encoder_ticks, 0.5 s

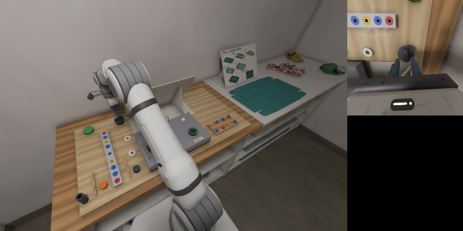R joints -10 42 75 0 62 -86, 696 113 106, 1 0 -100, 99 12 1, 29. Torso joints 504. Base. Camera -4 110 660, 64 -35 -69, -48 -88 0
1932,2529,2900,2045,2758,1065,29,504,0,0,2048

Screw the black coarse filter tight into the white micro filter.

1936,2539,2895,2047,2752,1038,29,504,0,0,2048
